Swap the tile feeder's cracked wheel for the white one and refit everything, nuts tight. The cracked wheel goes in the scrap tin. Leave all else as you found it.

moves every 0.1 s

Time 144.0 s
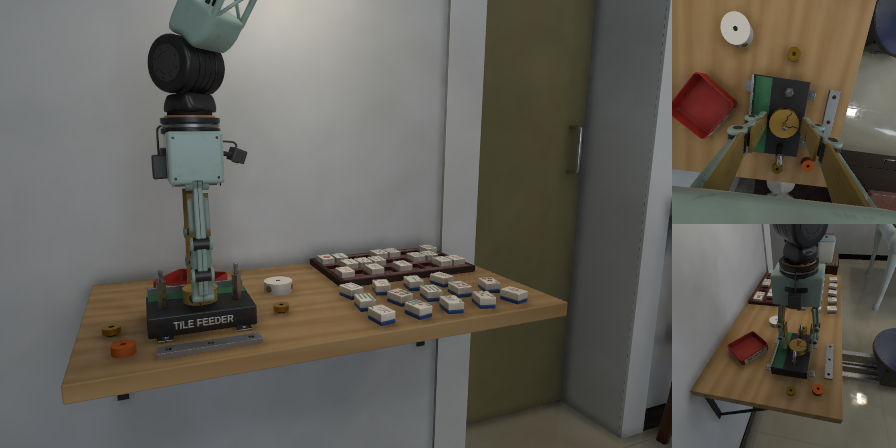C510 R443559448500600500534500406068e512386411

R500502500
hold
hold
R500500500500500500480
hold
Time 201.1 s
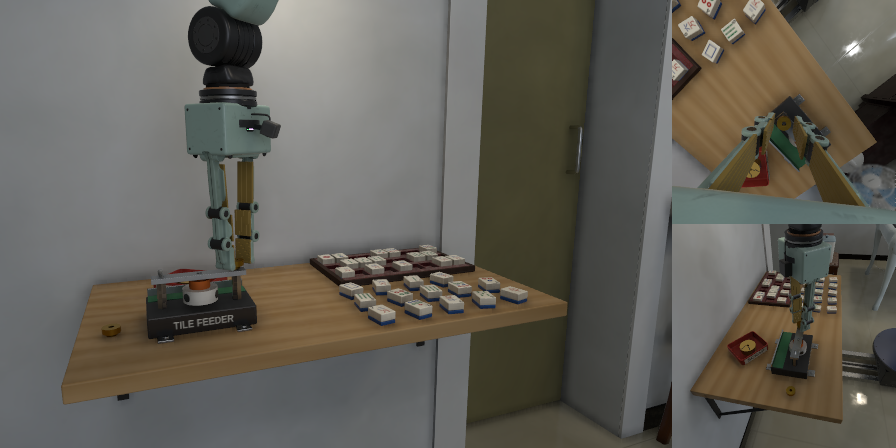C510 R457548453500600500458500409038e521373414

R500500500500460500500
R500500500500460500500
R500500500500461500500
R500500500500461500500
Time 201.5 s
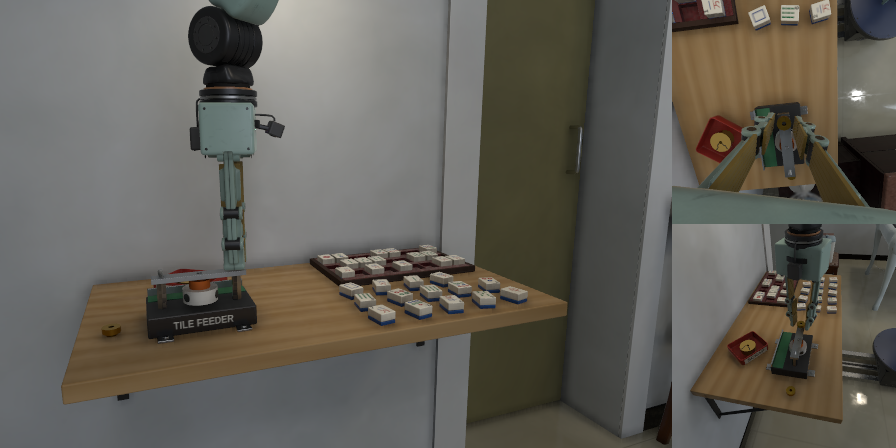C510 R457548453500600500518500402038e521372414

R500500500500461500500
R500500500500461500500
R500500500500460500500
R500500500500460500500
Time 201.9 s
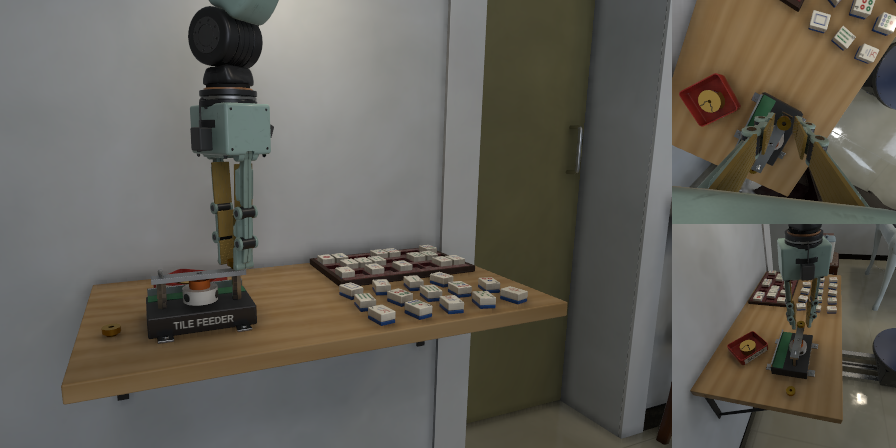C510 R457548453500600500571500429038e521372414

R500500500500461500500
R500500500500461500481
R500500500500472500500
R500500500500489500500
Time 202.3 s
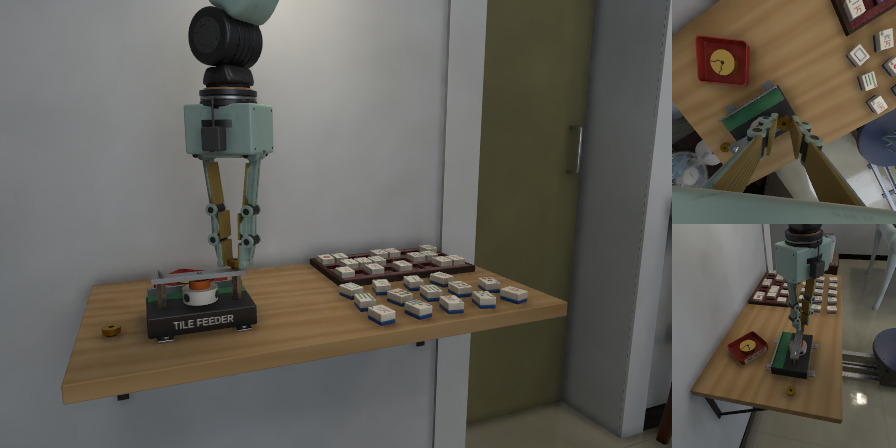C510 R457548453500600500595500469025e521372414

hold
hold
R500500500500512500493
R500500500500528500504
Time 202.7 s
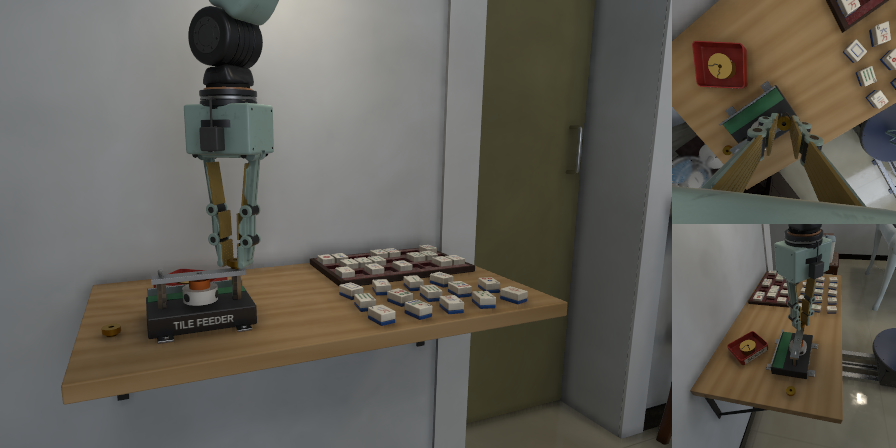C510 R457548453500600500590500457025e521372414

R500500500500538500500
R500500500500540500500
R500500500500539500500
R500500500500539500500
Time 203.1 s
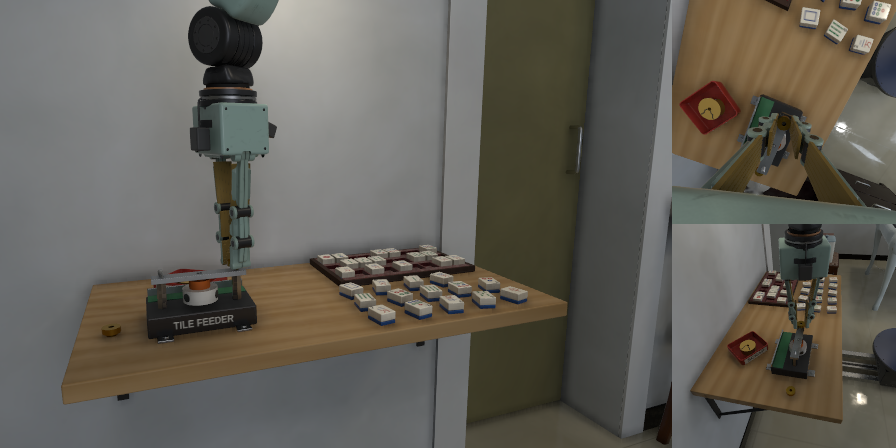C510 R457548453500600500550500414025e521373414

R500500500500540500500
R500500500500540500500
R500500500500540500500
R500500500500539500500
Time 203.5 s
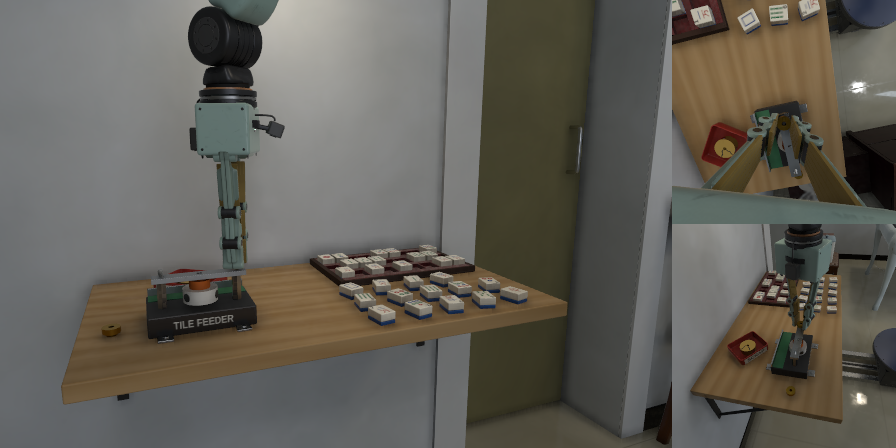C510 R457548453500600500499500400025e521373414

R500500500500539500500
R500500500500539500500
R500500500500540500500
R500500500500540500500
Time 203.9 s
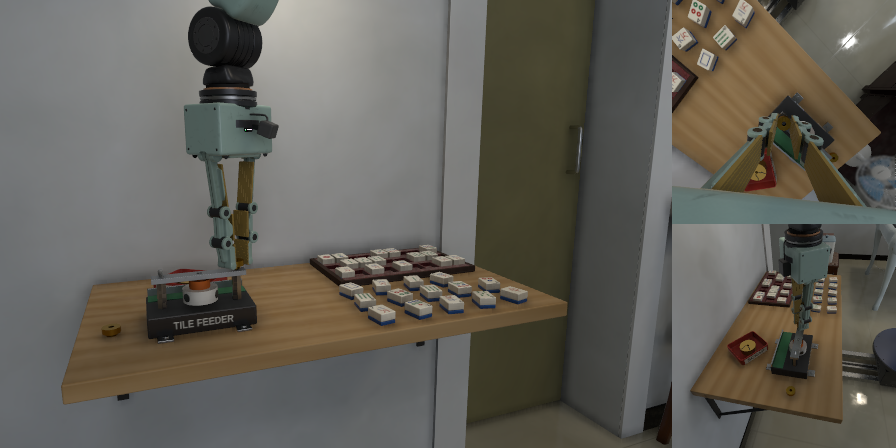C510 R457548453500600500437500422025e521373414

R500500500500540500500
R500500500500540500500
R500500500500539500500
R500500500500539500500
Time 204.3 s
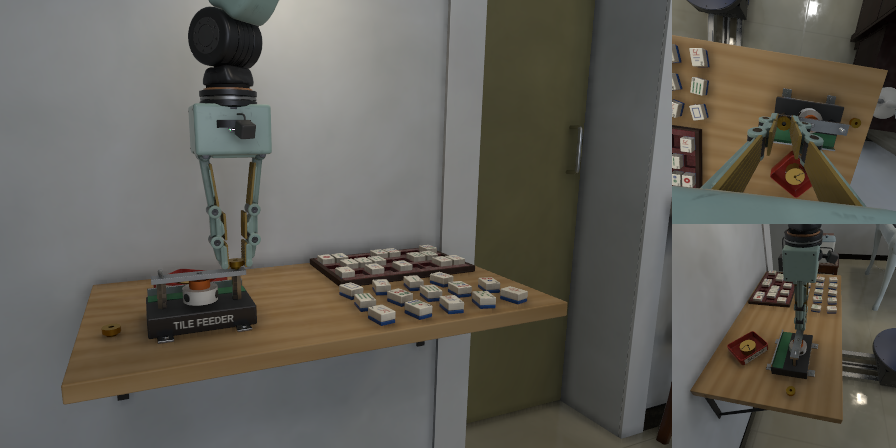C510 R457548453500600500404500472025e521373414

R500500500500540500500
R500500500500540500500
R500500500500539500500
R500500500500539500500
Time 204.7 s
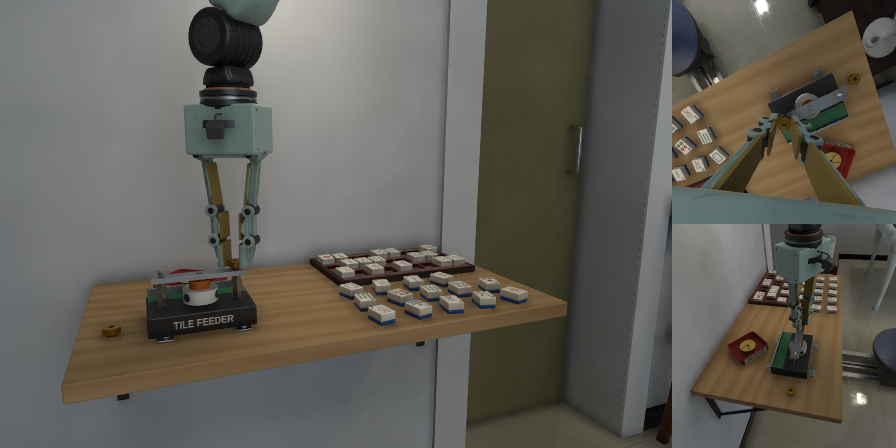C510 R457548453500600500405500531025e521373414

R500500500500540500500
R500500500500540500500
R500500500500539500500
R500500500500539500500
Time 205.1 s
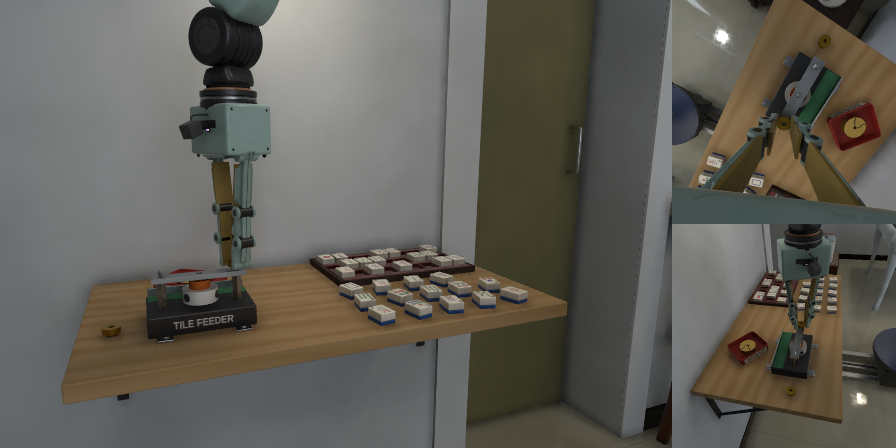C510 R457548453500600500440500580025e521373414

R500500500500540500500
R500500500500539500500
R500500500500539500500
R500500500500540500500
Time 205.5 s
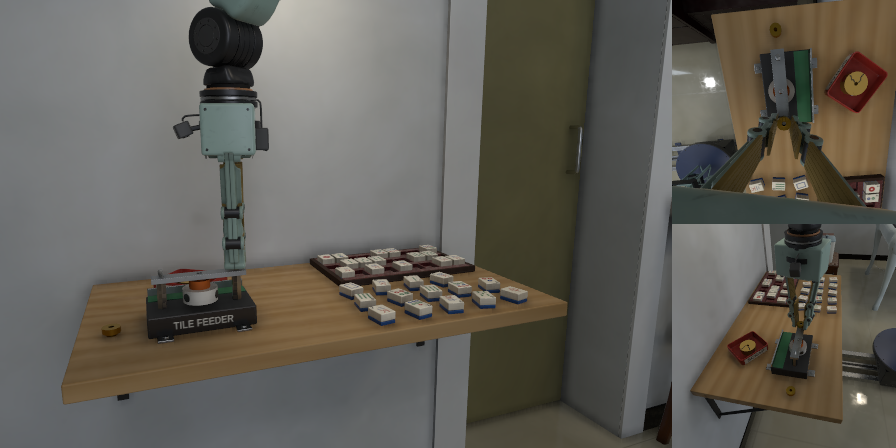C510 R457549453500600500496500600025e521373414

R500500500500540500500
R500500500500531500500
R500500500500514500500
hold
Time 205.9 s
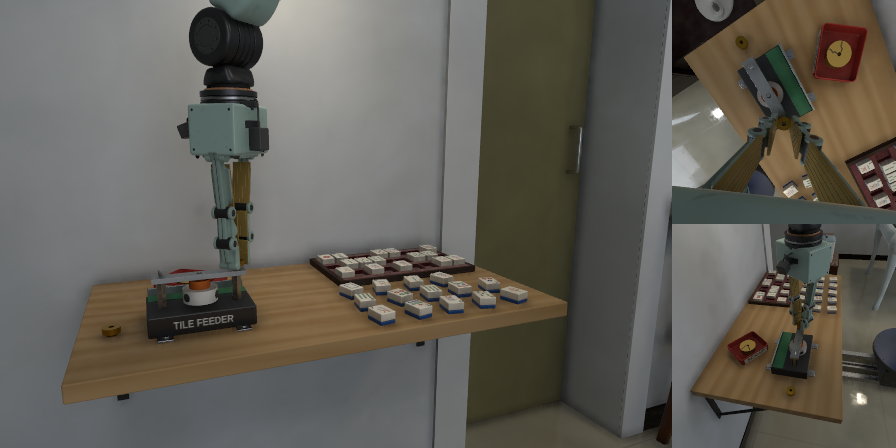C510 R457549453500600500531500595025e521373414

hold
R500500500500500500513
hold
hold
hold
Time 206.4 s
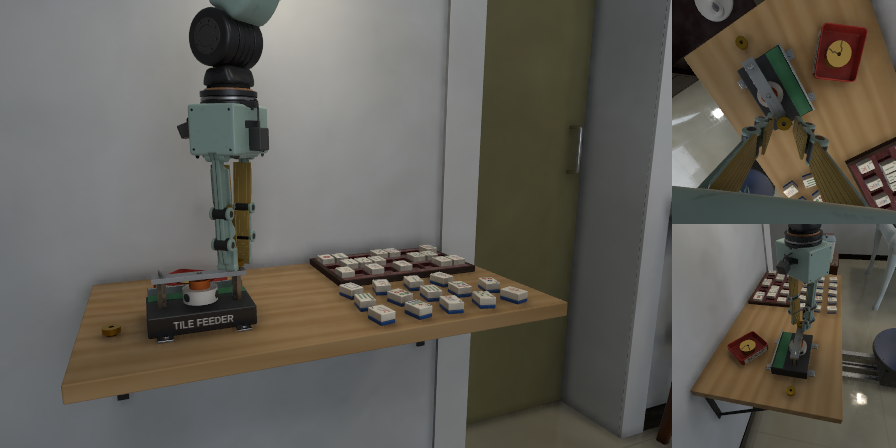C510 R457549453500600500531500595038e521373414

R500500500500497500500
R500500500500483500500
R500500500500468500500
R500500500500461500500
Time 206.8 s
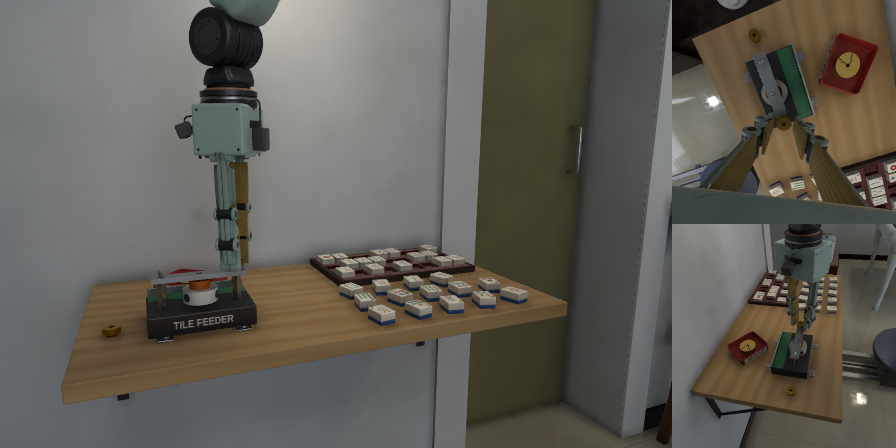C510 R457549453500600500506500600038e521373414

R500500500500461500500
R500500500500461500500
R500500500500460500500
R500500500500460500500
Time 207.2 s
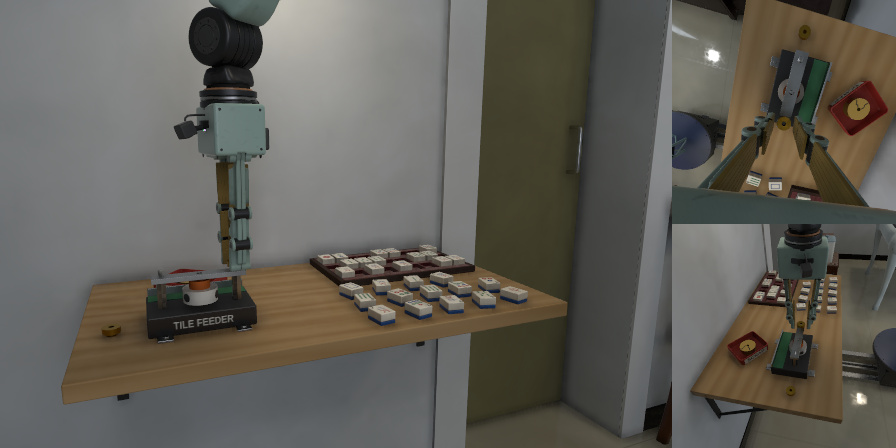C510 R457549453500600500448500586038e521373414

R500500500500461500500
R500500500500461500500
R500500500500460500500
R500500500500460500500
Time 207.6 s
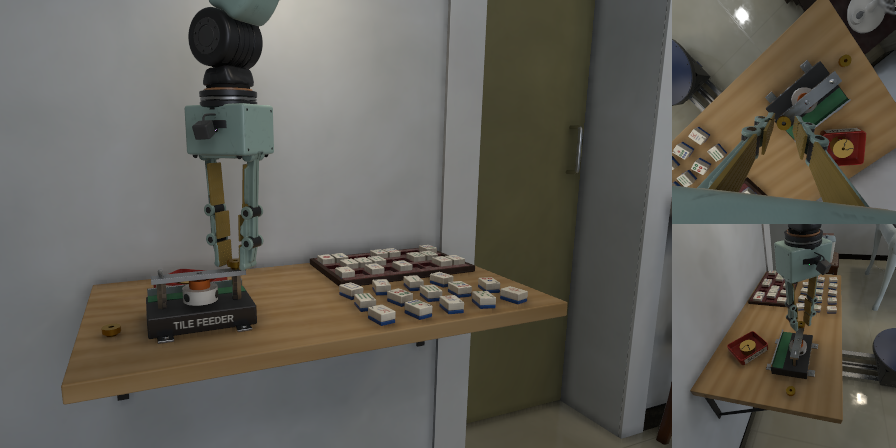C510 R457549453500600500409500541038e521373414

R500500500500461500500
R500500500500461500500
R500500500500461500500
R500500500500460500500
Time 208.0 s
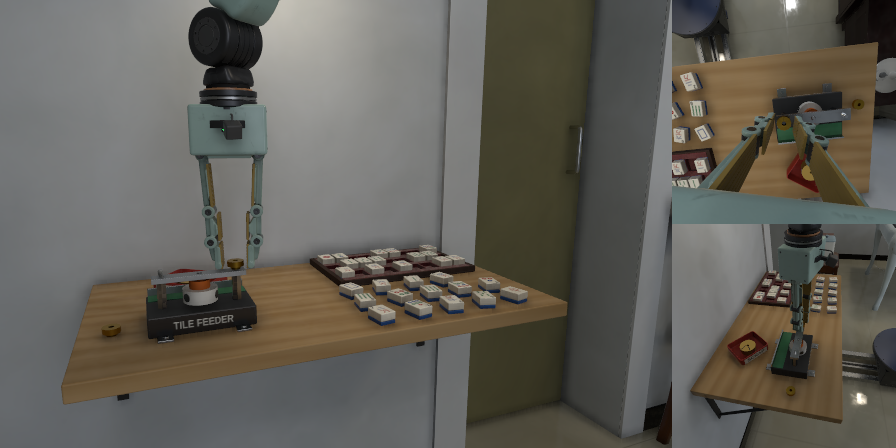C510 R457549453500600500402500482038e521373414

R500500500500460500500
R500500500500461500500
R500500500500461500500
R500500500500460500500
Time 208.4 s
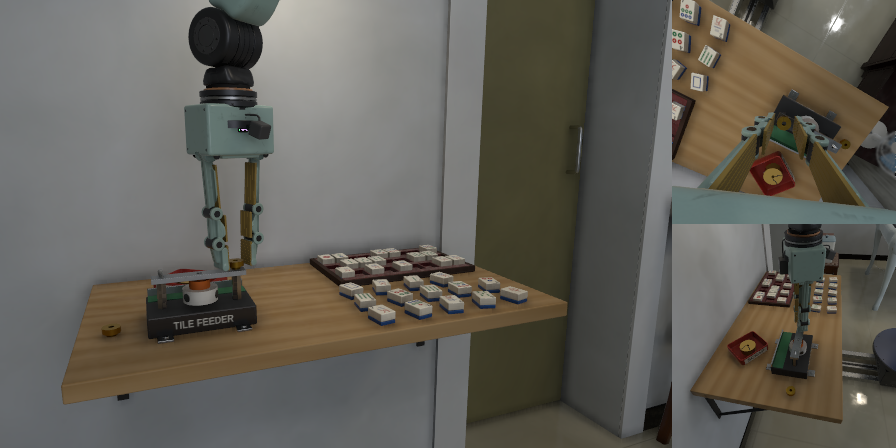C510 R457549453500600500429500430038e521373414

R500500500500460500500
R500500500500461500500
R500500500500461500500
R500500500500461500500
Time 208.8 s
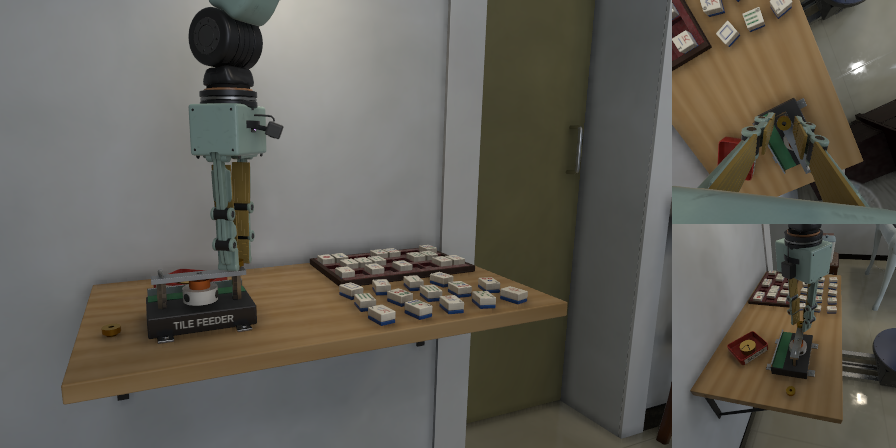C510 R457549453500600500482500402038e521373414

R500500500500461500500
R500500500500460500500
R500500500500461500500
R500500500500461500500
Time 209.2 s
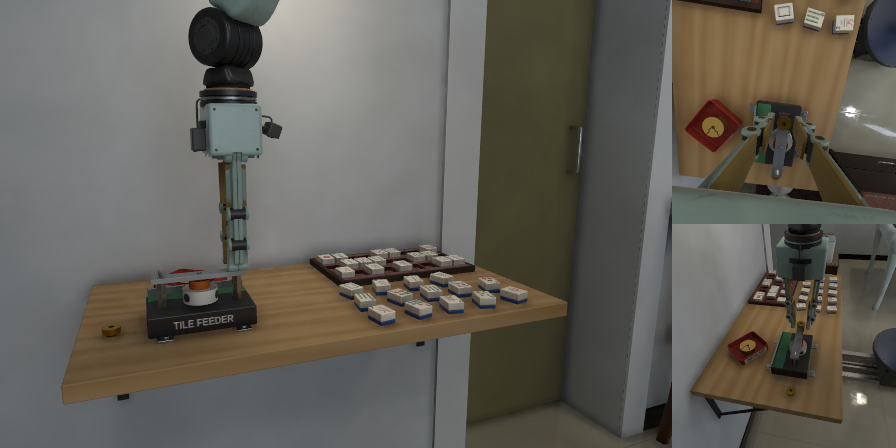C510 R457549453500600500541500409038e521373414

R500500500500460500500
R500500500500460500500
R500500500500461500500
R500500500500462500481
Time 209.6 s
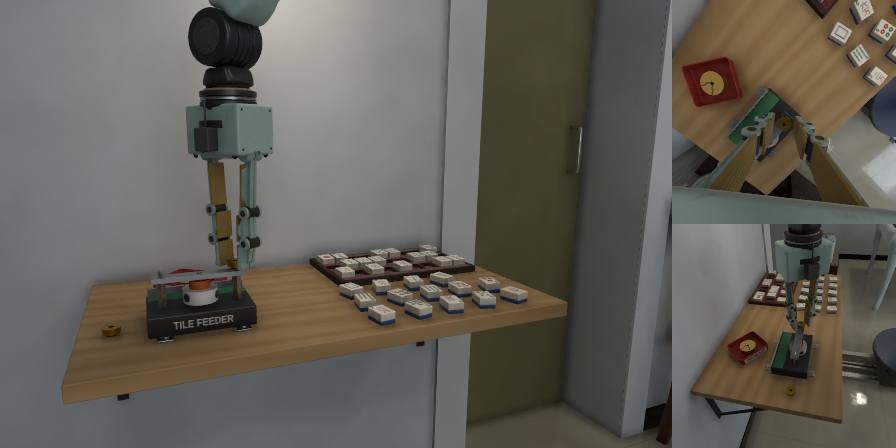C510 R457549453500600500585500448038e521373414

R500500500500474500500
R500500500500490500500
hold
hold
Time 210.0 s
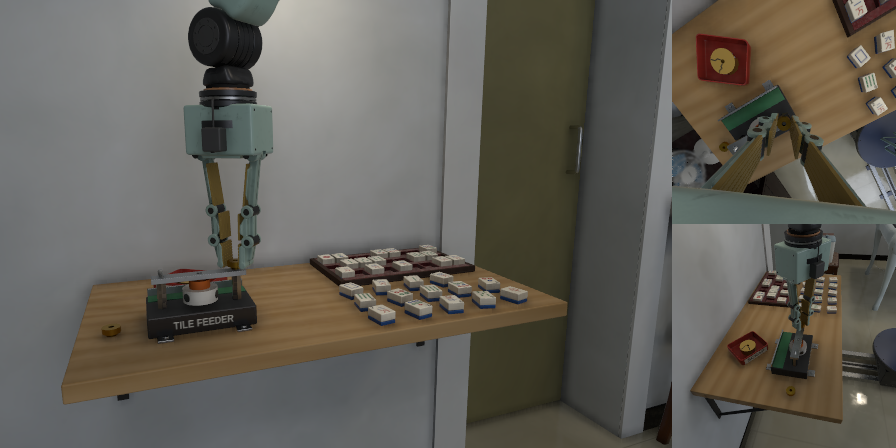C510 R457549453500600500595500469025e521373414

R500500500500514500500
R500500500500530500493
R500500500500539500504
R500500500500540500500
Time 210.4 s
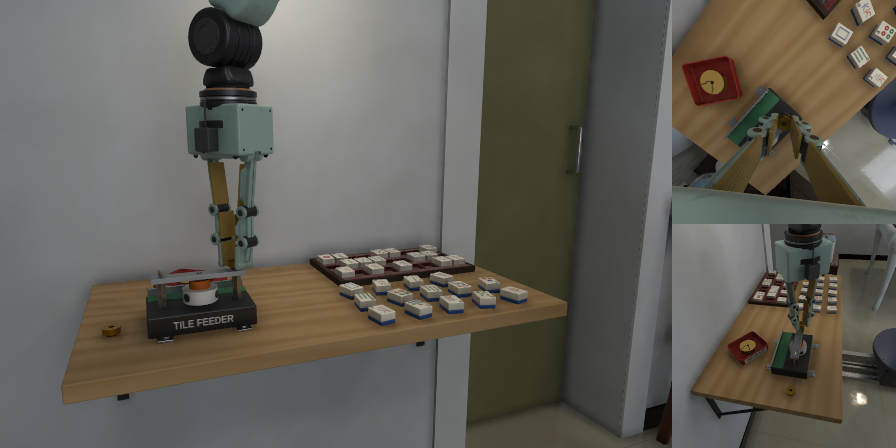C510 R457549453500600500577500437025e521373414

R500500500500539500500
R500500500500539500500
R500500500500540500500
R500500500500540500500
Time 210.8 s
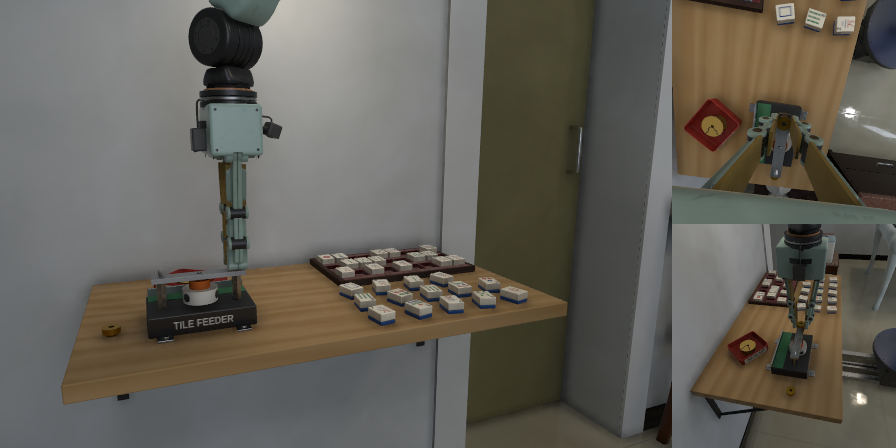C510 R457549453500600500528500404025e521373414

R500500500500539500500
R500500500500539500500
R500500500500539500500
R500500500500540500500
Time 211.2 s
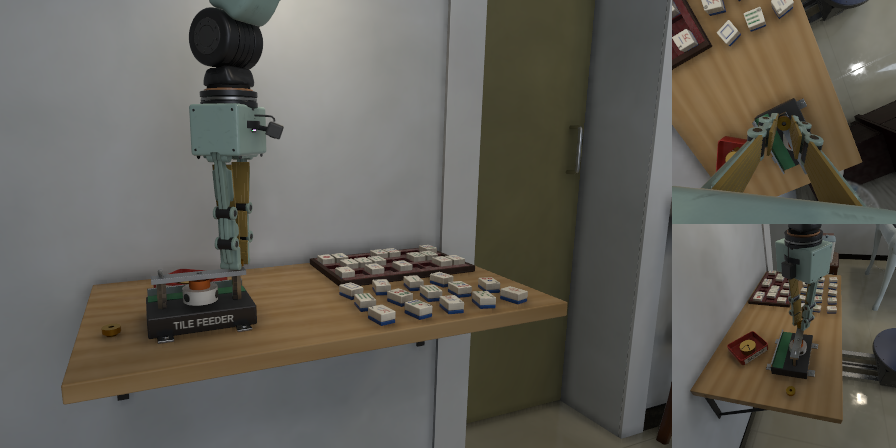C510 R457549453500600500469500405025e521373414

R500500500500540500500
R500500500500540500500
R500500500500539500500
R500500500500539500500
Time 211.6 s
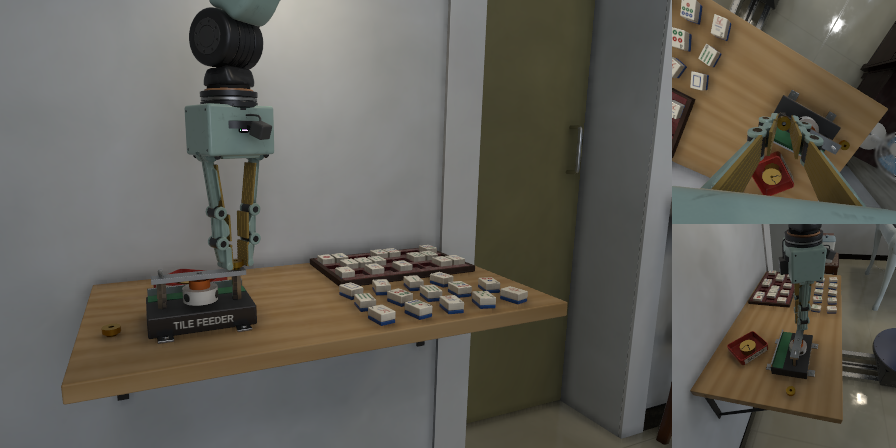C510 R457549453500600500420500440025e521373414

R500500500500539500500
R500500500500539500500
R500500500500540500500
R500500500500540500500
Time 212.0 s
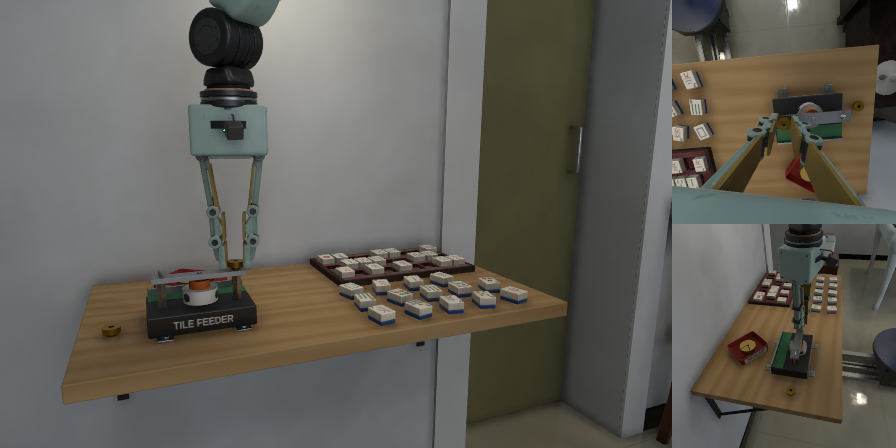C510 R457549453500600500400500496025e521373414

R500500500500540500500
R500500500500539500500
R500500500500540500500
R500500500500540500500
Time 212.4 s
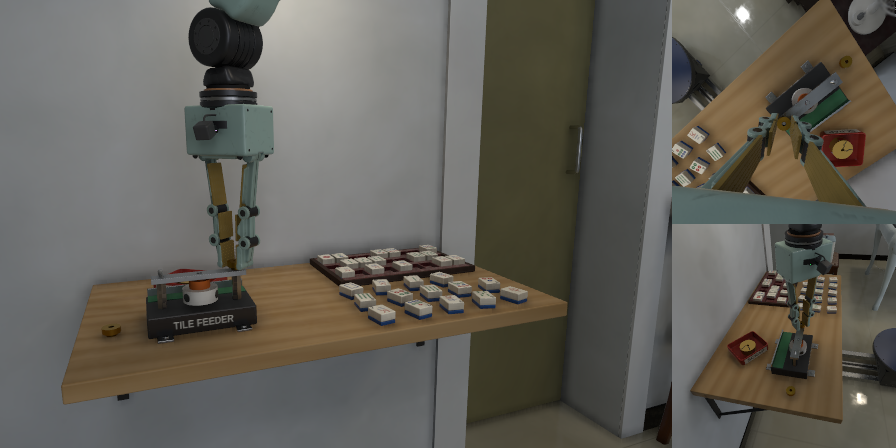C510 R457549453500600500415500553025e521373414

R500500500500539500500
R500500500500539500500
R500500500500540500500
R500500500500540500500
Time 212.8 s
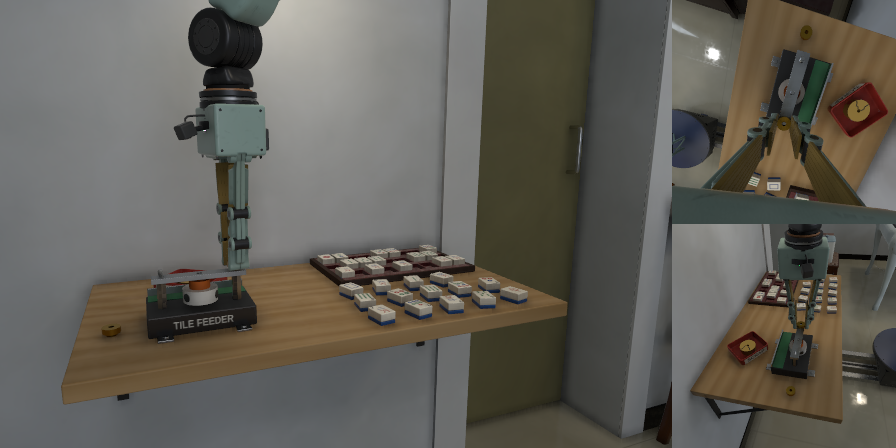C510 R457549453500600500461500592025e521373414

R500500500500539500500
R500500500500540500500
R500500500500540500500
R500500500500529500500
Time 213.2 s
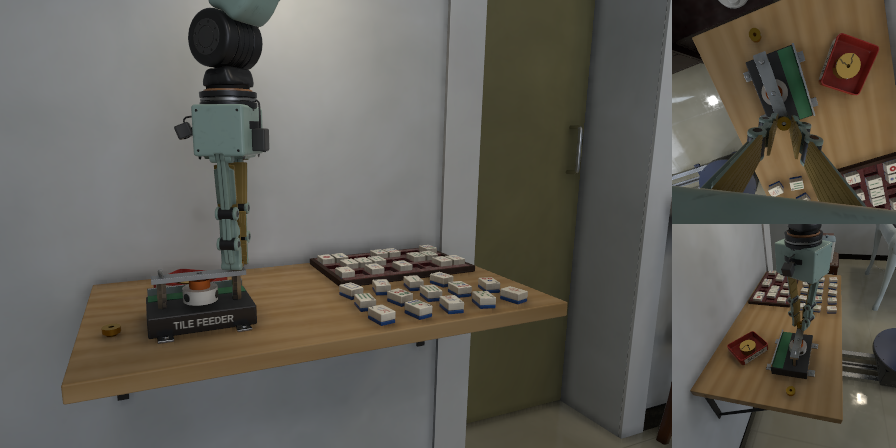C510 R457549453500600500520500598025e521373414

R500500500500512500500
hold
R500500500500500500500
R500500500500500500513
hold
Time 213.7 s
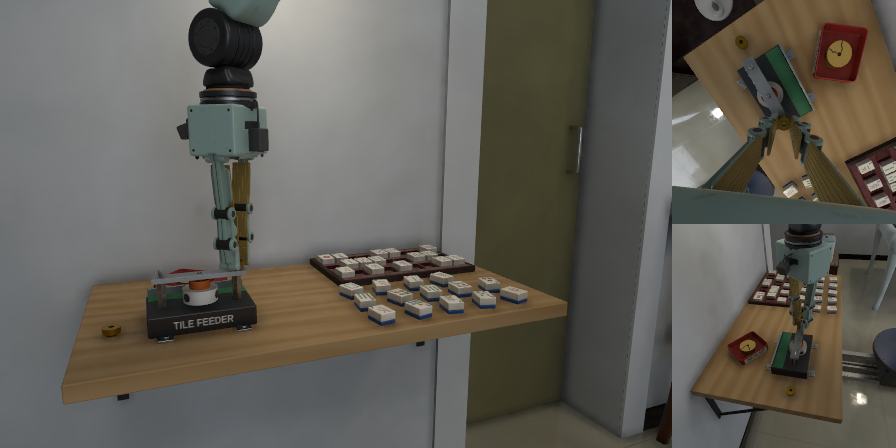C510 R457549453500600500531500595025e521373414

hold
hold
hold
R500500500500490500500
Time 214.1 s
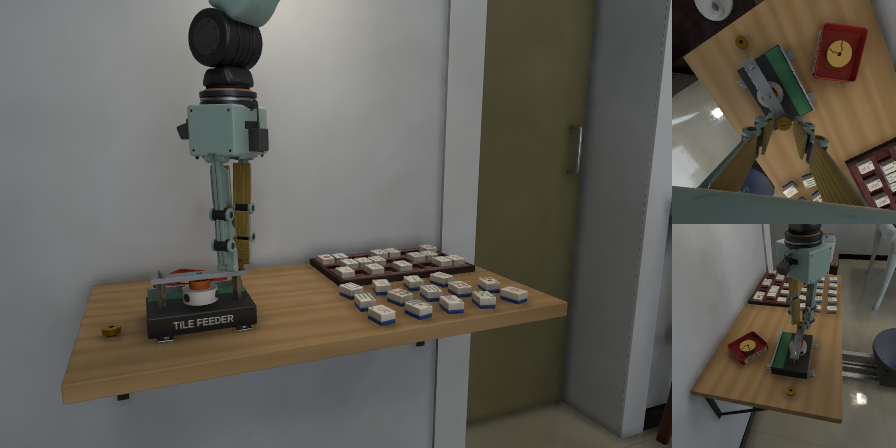C510 R457549453500600500529500596038e521373414

R500500500500474500500
R500500500500463500500
R500500500500460500500
R500500500500460500500
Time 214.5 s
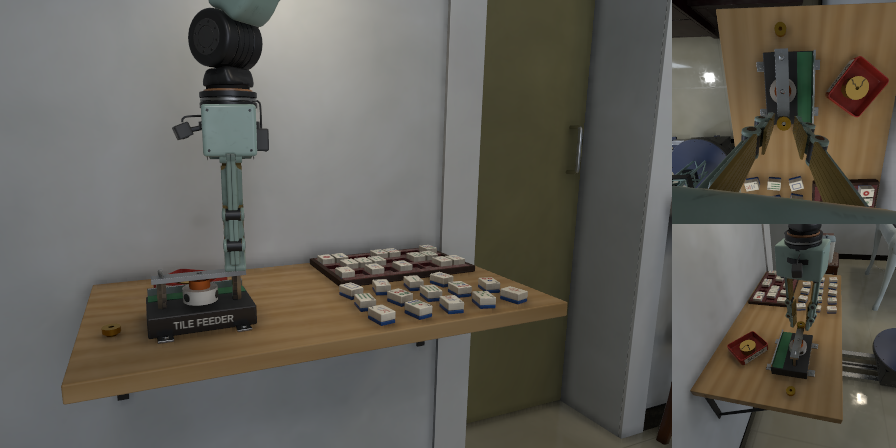C510 R457549453500600500475500597038e521373414

R500500500500460500500
R500500500500461500500
R500500500500461500500
R500500500500461500500
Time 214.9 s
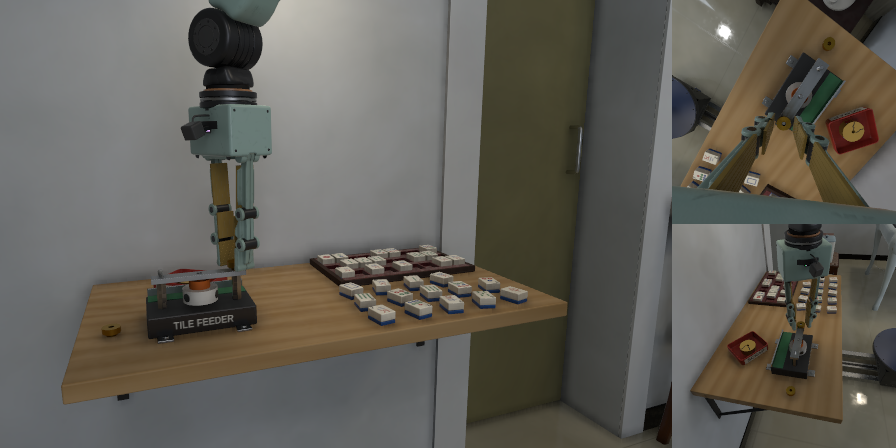C510 R457549453500600500424500565038e521373414

R500500500500461500500
R500500500500460500500
R500500500500460500500
R500500500500461500500
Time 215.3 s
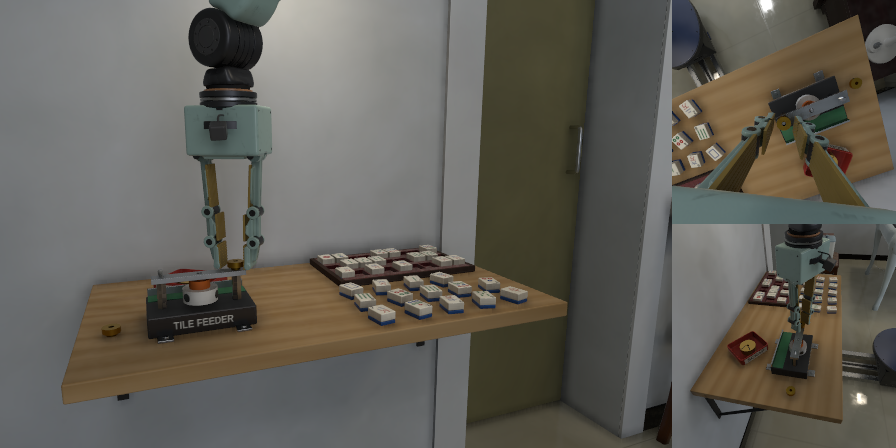C510 R457549453500600500401500511038e521373414

R500500500500461500500
R500500500500460500500
R500500500500460500500
R500500500500461500500
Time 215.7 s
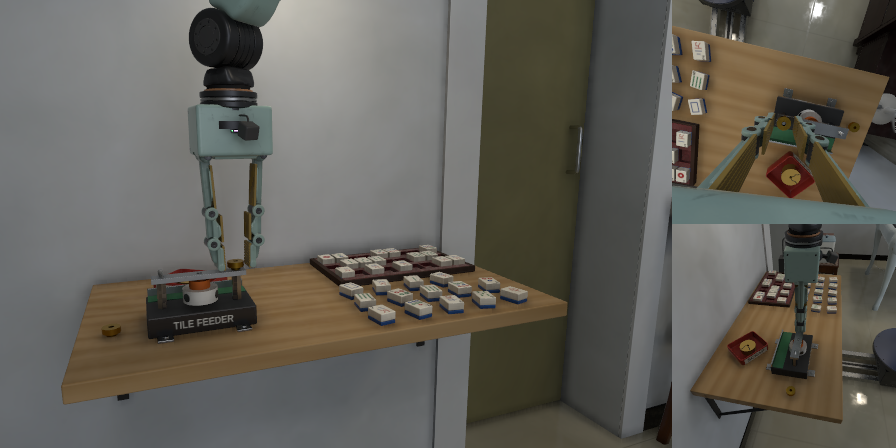C510 R457549453500600500412500452038e521373414

R500500500500461500500
R500500500500460500500
R500500500500460500500
R500500500500461500500
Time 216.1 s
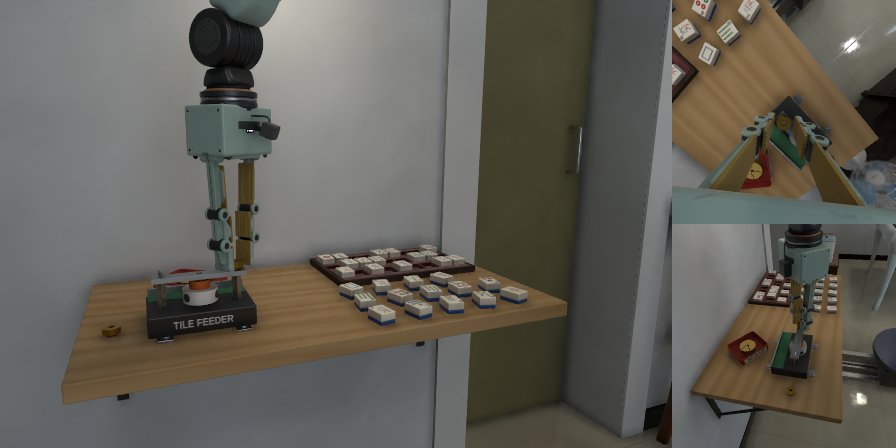C510 R457549453500600500455500411038e521373414

R500500500500461500500
R500500500500461500500
R500500500500461500500
R500500500501460500500
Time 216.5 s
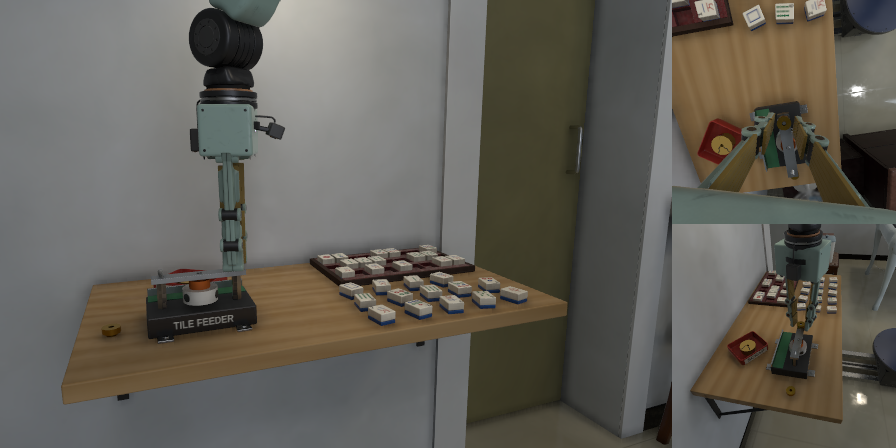C510 R457549453500600500513500401038e521373415

R500500500501460500500
R500500500500461500500
R500500500500461500500
R500500500500460500500
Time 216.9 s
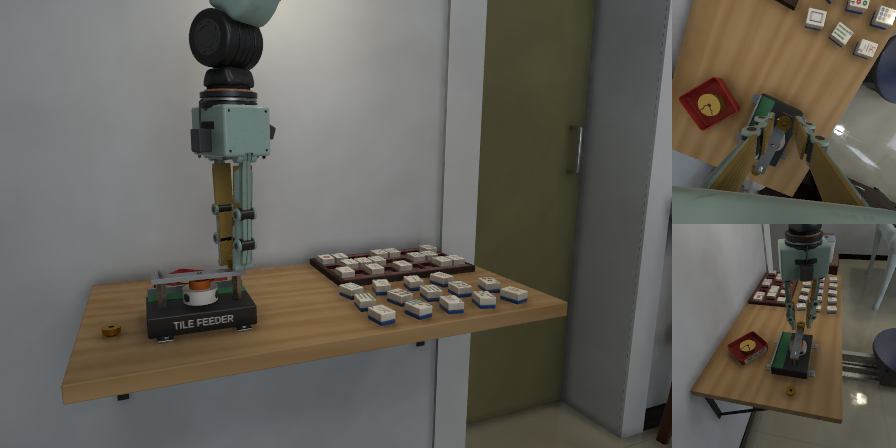C510 R457549453500600500567500426038e521373414

R500499500500460500500
R500500500500461500500
R500500500500468500476
R500500500500484500500
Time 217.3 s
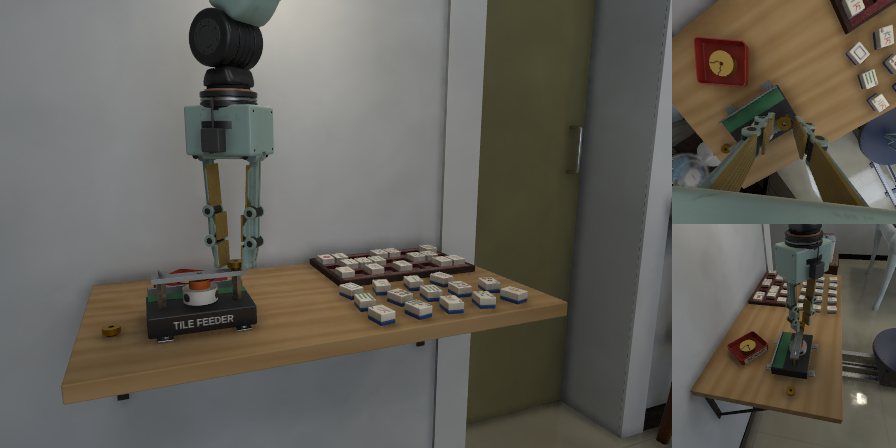C510 R457549453500600500595500469038e521373414

hold
hold
hold
hold
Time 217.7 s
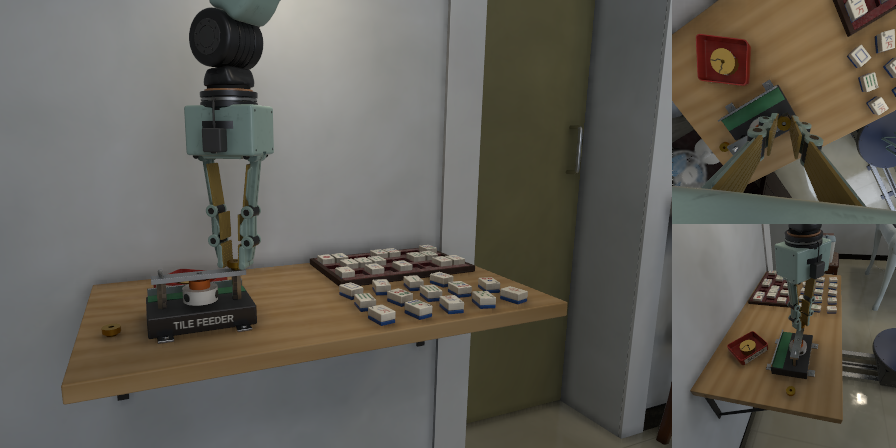C510 R457549453500600500595500469025e521373414

R500500500500508500500
R500500500500523500500
R500500500500535500500
R500500500500539500500
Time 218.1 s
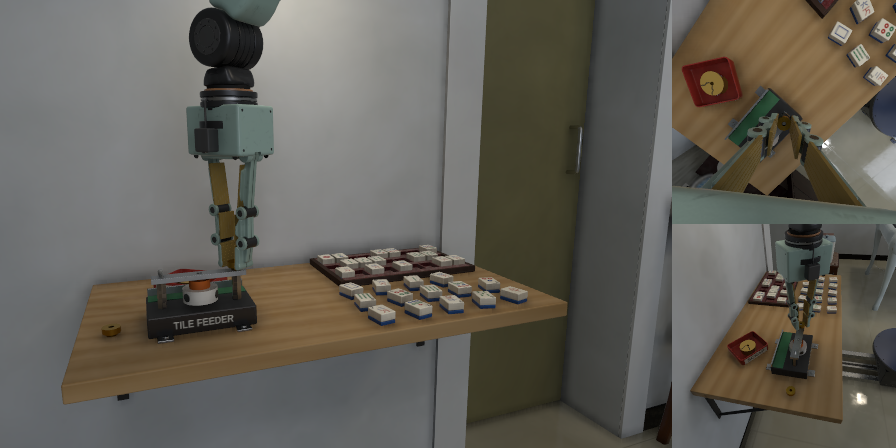C510 R457549453500600500577500436025e521373414

R500500500500539500500
R500500500500539500500
R500500500500540500500
R500500500500540500500
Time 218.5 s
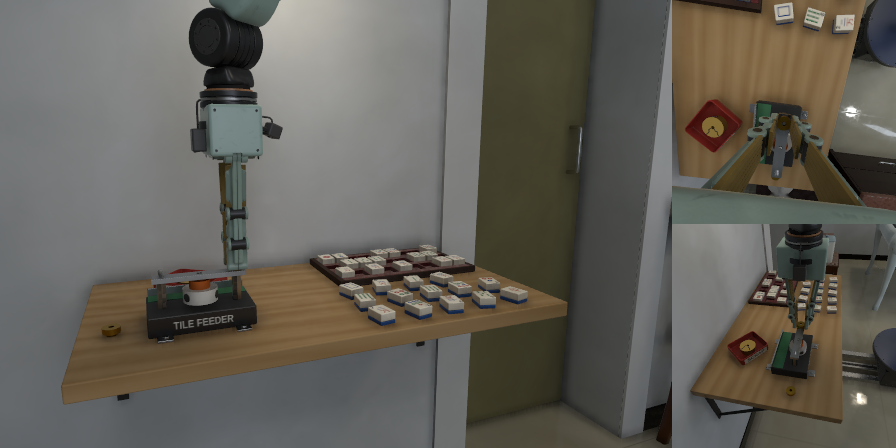C510 R457549453500600500526500404025e521373414

R500500500500540500500
R500500500500540500500
R500500500500540500500
R500500500500540500500
